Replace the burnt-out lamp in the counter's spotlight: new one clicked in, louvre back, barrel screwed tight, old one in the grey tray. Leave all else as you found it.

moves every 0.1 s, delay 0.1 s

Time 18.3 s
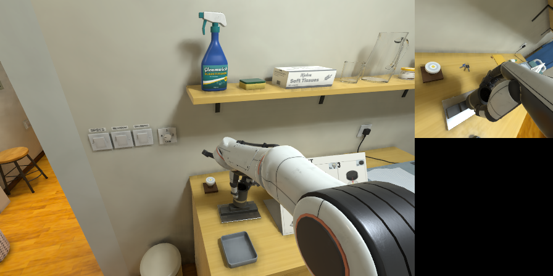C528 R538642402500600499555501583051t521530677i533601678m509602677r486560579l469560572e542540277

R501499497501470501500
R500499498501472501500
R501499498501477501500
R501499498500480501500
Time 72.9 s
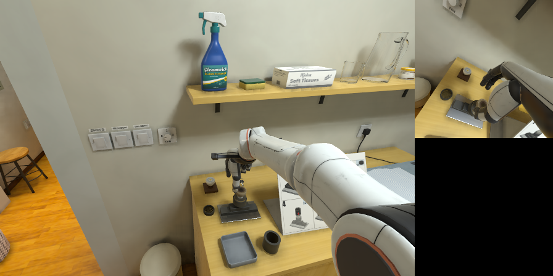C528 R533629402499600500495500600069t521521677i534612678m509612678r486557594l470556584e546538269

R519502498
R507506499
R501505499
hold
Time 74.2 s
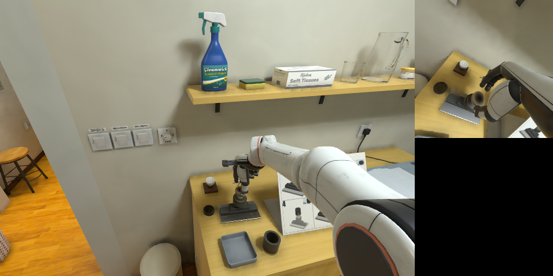C528 R538639402500600500496500600055t521528677i534604678m509603678r486557594l470556584e547539273

R500505499t500506500i500494500m500494500
Rt500497500i500495500m500496500
Rt500505499i500499500m500499499r500500499
Rt501512498i499496499m500495498r500500496l500500497
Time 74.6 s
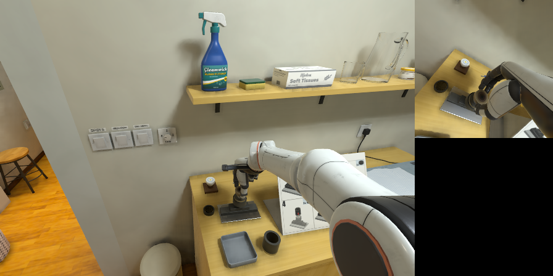C528 R538641402500600500496500600043t521531677i534595678m509594678r486557594l470556584e547539273

Rt502520496i499495498m499494497l501500496
R501499499i499494498m499494498r500500496
Rt502520496i499492499m499492498r500500496l501501496
R501495500m500492498r500500496
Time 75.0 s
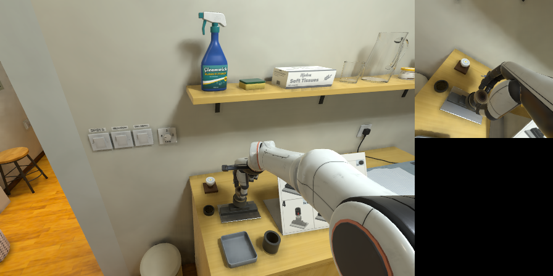C528 R538641402500600500496500600040t521533677i534594677m508594677r486557590l470556581e547539273

R501491500i499492498r500500496l501501497
R501483498r500501496l500501497
R500479493500501500500
R497486478500504500500t501518496m500491497r499501496l500501497
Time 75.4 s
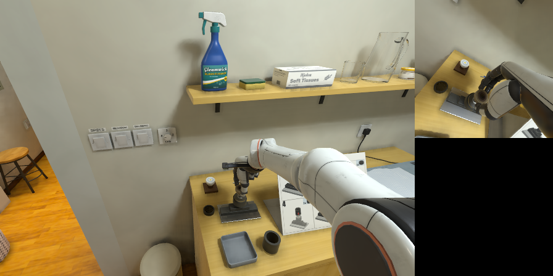C528 R538637402500600500496500600039t521534677i534594678m509594678r487557585l470558576e547538270

R495499463500506500500
R494510454500507500500r499501497l500501497
R494516453500507500500
R494519453499507500500r500502498
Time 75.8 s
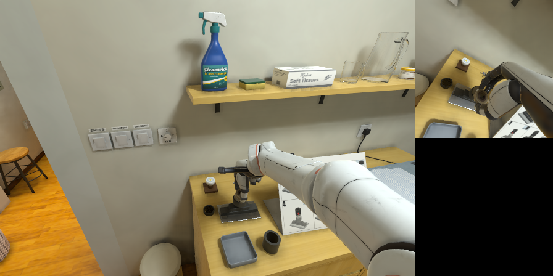C528 R536637386500600501505499600039t521534677i534594678m509594678r486558581l469559573e547536254

R493519453499507500500
R493519453499508500500
R494519456499507500500r499502499
R496521466498505500500
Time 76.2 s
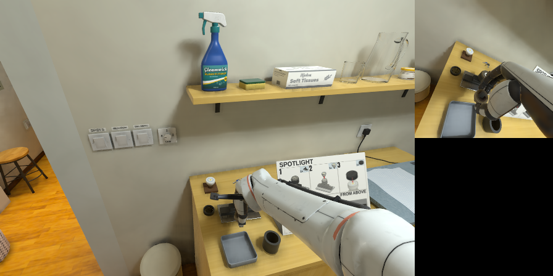C528 R533646367499600502517498599039t521534677i534594678m509594678r486559580l469559572e549536239

R497523478498503500500
R498520490
R499514496
R500506499
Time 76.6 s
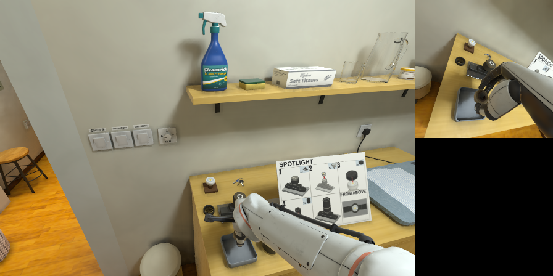C528 R532654358500600501520500598039t521534677i534594678m509594678r485561579l469559572e550536239

hold
hold
hold
R501500500
R501502499
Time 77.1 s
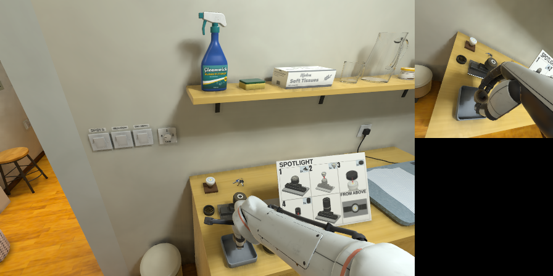C528 R532655358500600500520500598039t521534677i534594678m509594678r485561579l469559572e550536240

R501506497
R501511496
R501516497
R501517498
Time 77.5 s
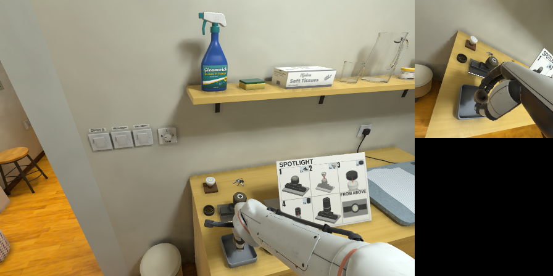C528 R532659357500600500520500598039t521534677i534594678m509594678r485561579l469559572e549536242

R501512499
R501506499
R501502499
Rt501509498i499496499m500495498
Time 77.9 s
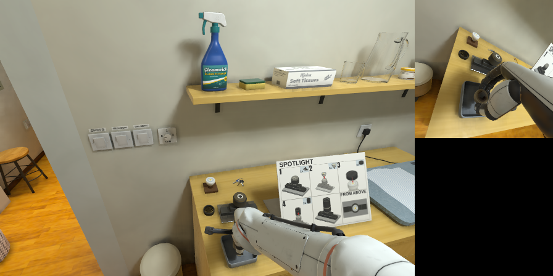C528 R532664357500600500520500598039t521534677i534594678m509594678r485561579l469559572e549535244

Rt501500500i500499500m500499500
R501500500t500499500i500501500m500501500
Rt500499500i500502500m500502500
Rt500499500i500503500m500503500
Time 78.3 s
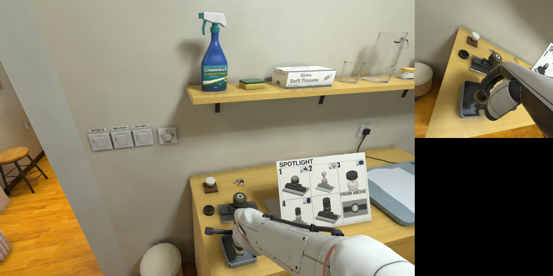C528 R532664357500600500520500598043t522532677i534595678m509595678r485561579l469559572e548535245

Rt500498500i500503500m500503500
Rt500492500i500509500m500510500r500500504l500500503
Rt500491500i500511500m500512500r500498505l500498505
Rt500495500r500497510l501497509
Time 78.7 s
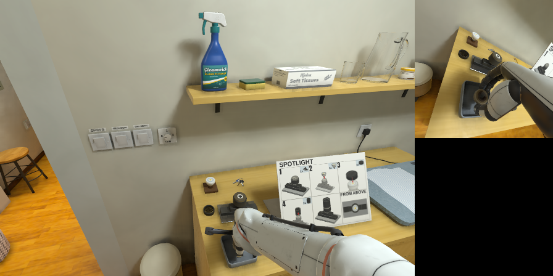C528 R532664357500600500520500598054t521527677i534602678m509602678r485560581l469559574e548535245

R500499499
R500498499r500500505l500501504
R500492499500499500500r500500503l501500502
R501483500r500500503l501500502
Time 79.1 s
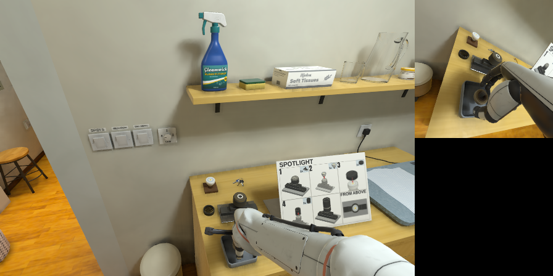C528 R532664357500600500520500598064t521524677i534609678m509609678r486558590l469557582e549536243

R501468502500500500500l501498503
R499458506t500498500i500502500m500502500r500499502l500499502
R494458520500498500500t500497500i500503500m500503500
R490466534499496500500
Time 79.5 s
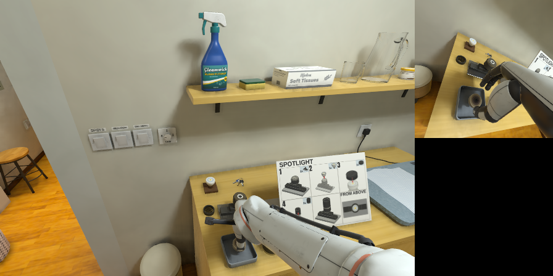C528 R532649359500600501519499598066t521523677i534609678m509610678r486557593l469555585e550536237

R487481546499494500500l501500500
R485494552500493500500
R485501553500493500500
R485501553501493500500
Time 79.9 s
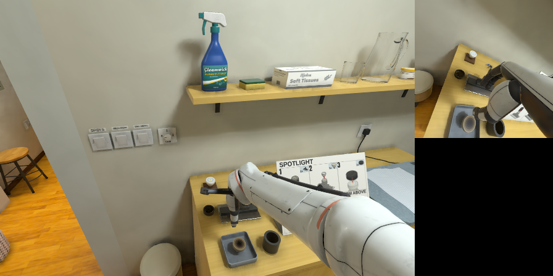C528 R525642379500600499510501599070t521521677i534611678m509612678r486557593l470555585e546536257

R486501552502493501500
R486501552502493501500
R486501552502494501500
R485501552502494501500
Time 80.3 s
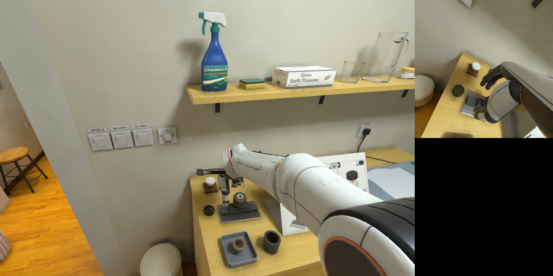C528 R518643405500600498498502600070t521521677i534611678m509612678r486557594l470555585e542541278

R485501553503493500500
R486501553503494500500
R486501553502494501500
R486502550502494501500
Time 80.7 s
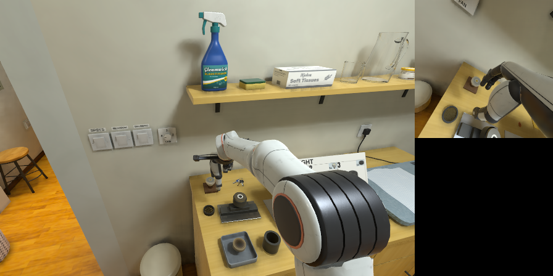C528 R512644425501600498490502599070t521521677i534611678m509612678r486557594l470555585e538552299

R489508542503495501500
R492513530503496501500
R497514516
R499511505
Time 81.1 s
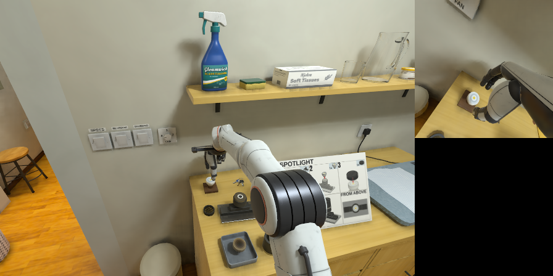C528 R507650442501600498482502598070t521521677i534611678m509612678r486557594l470555585e536563311

R501505500
hold
R501499499
hold
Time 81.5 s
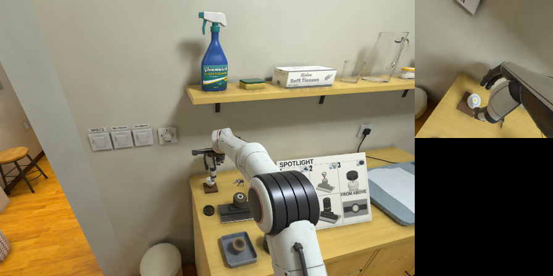C528 R507651442500600500482500598070t521521677i534611678m509612678r486557594l470555585e536563311

hold
hold
R500504497t500506500i500495500m500494500
R499510496
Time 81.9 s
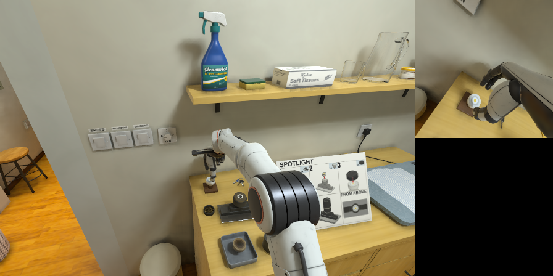C528 R507652442500600500482500598068t521522677i534611678m509611678r486557594l470555585e536563311

R499517496i500495500m500494500
R500521497i500499500m500498499
R500519497t500508499i499496500m500496499r500501498l500501498
R500511498t500504500i500495500m500495500r500500501l500501500
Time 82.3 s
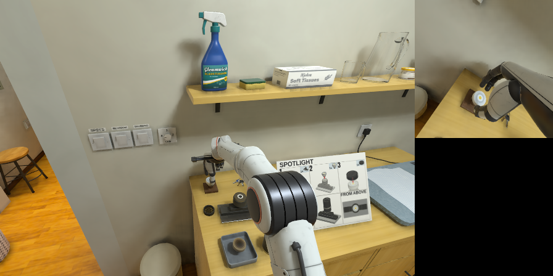C528 R506660441500600500482500598056t521528677i534606678m509605678r486557593l470555584e536564312

R501503499t500508500i500490500m500490500r500500501
Rt500501500i500497500m500498500l500500501
Rt500508498i500496499m500497499r500500498l501500499
Rt501515497i499495499m500495498r500500496l501500496
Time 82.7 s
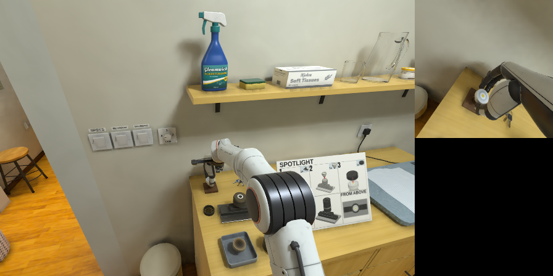C528 R506662441500600500482500598044t522534676i534599678m509599678r486557594l470556584e536564313

Rt501519496i499492498m499492497r500500496
Rt501516497r500500496l501501496
Rt501516496i499491498m499491497r500500496l501501496
Rm500491498r500501496
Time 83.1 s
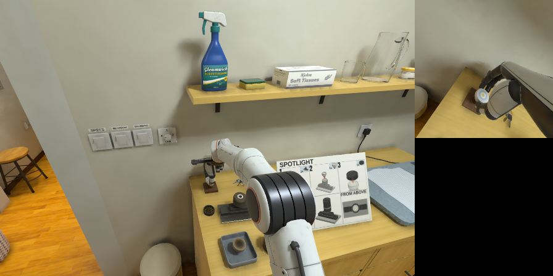C528 R506662441500600500482500598040t522537676i533597677m508598677r486557587l470557578e536564313

R501492499r500501496l500501497
R501483498r500501496l500501497
R503469496
R507460491r500501496l500501497
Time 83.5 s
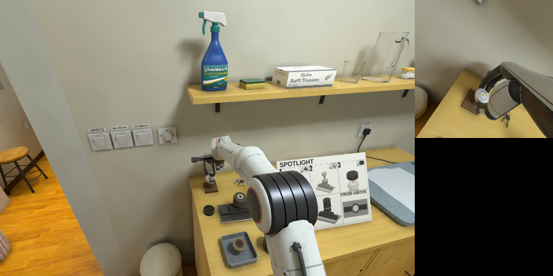C528 R507653440500600500483500598040t522537676i533597677m509598677r486558583l470558575e536562310

R514459482500501500500
R522465472499503500500
R528475464499504500500r499502498l500501499
R531483460499504500500
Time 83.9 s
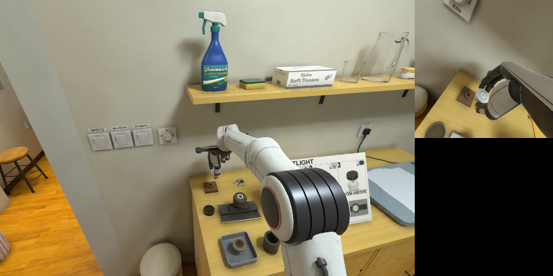C528 R515640430500600501486499599040t522537676i533597677m509598677r486559581l469559573e540551298

R532489458499504500500
R532489458499504500500
R532490458498504500500
R531490460498504500500
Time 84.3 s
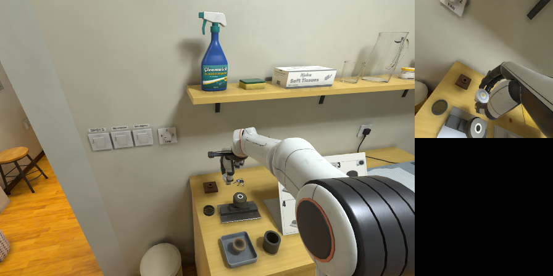C528 R528636413499600502492498600040t522537676i534597677m509598677r486560580l469560573e545541280

R528494465498503499500
R522498472498502499500
R513504484
R505508493
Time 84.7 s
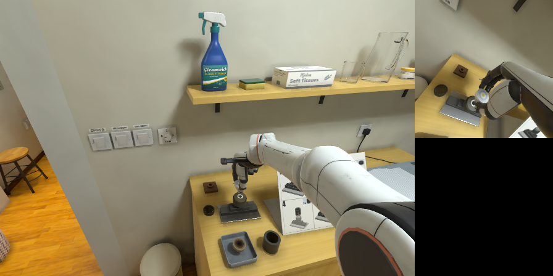C528 R538635402499600501496499600040t522537676i534597677m509598677r486560580l469560573e547538270

R501507498
hold
hold
hold
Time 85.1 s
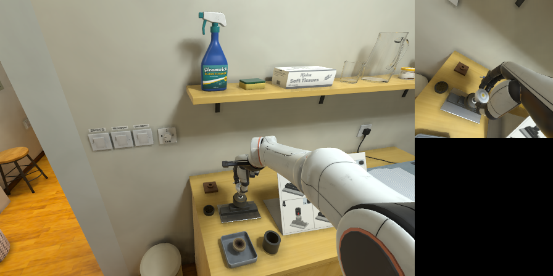C528 R538637401500600500496500600040t522537676i534597677m509598677r486560580l469560573e547538270

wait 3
R501500500
R500502501
R500504502
R500504501
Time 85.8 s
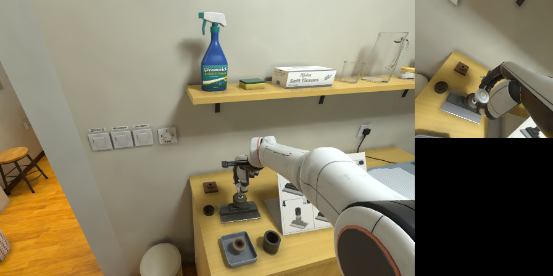C528 R538638402500600500496500600040t522537676i534597677m509598677r486560580l469560573e547538272

R500504500
R501504499
R501504499
R501505499
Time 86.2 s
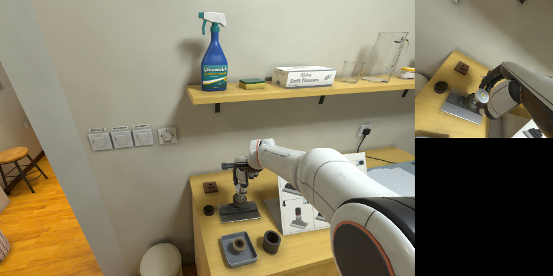C528 R538640402500600500496500600040t522537676i534597677m509597677r486560580l469560573e547539273

R500506499
R500499499
hold
hold
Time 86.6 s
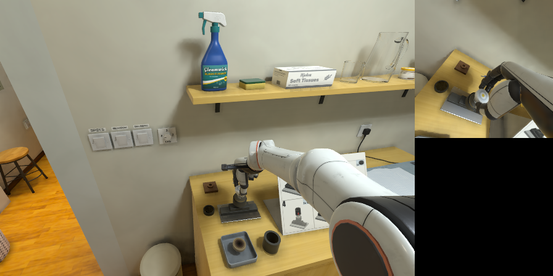C528 R538640402500600500496500600040t521536676i533597677m509597677r486560580l469560573e547539273

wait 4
R501500499
R501501499
R500502499
R500502499
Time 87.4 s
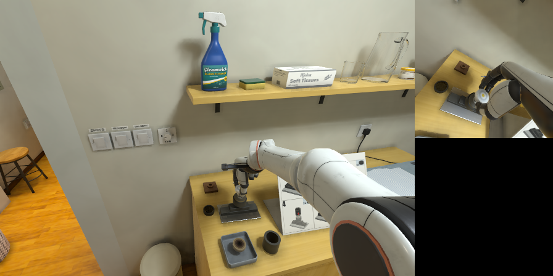C528 R538641402500600500496500600040t521536676i533597677m509597677r486560580l469560573e547539273

R500503499
R501503499
hold
hold
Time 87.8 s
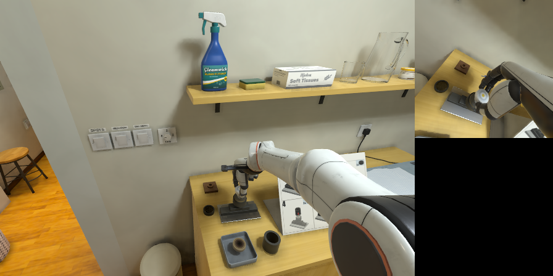C528 R538642402500600500496500600040t521536676i533597677m509597677r486560580l469560573e547539273

R500502499
hold
R501501499
R501500499
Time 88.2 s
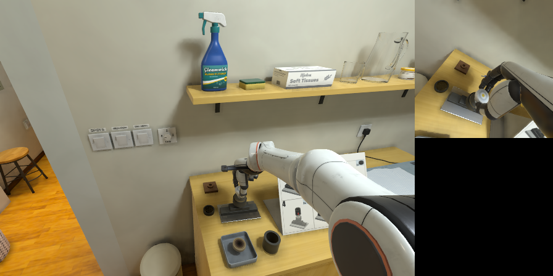C528 R538642402500600500496500600040t521536676i533596677m509597677r486560580l469560573e547539273

R500500499
R499499500
R500499500
R501500500
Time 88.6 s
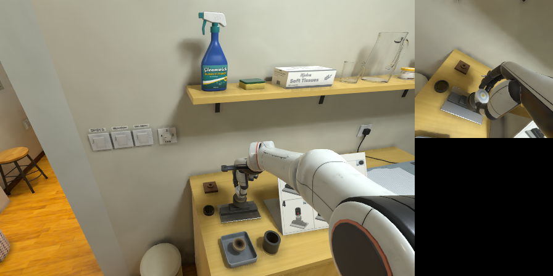C528 R537641402500600500496500600040t521536676i533596677m509597677r486560580l469560573e547539273

R501501500
hold
R500502500
R501502499
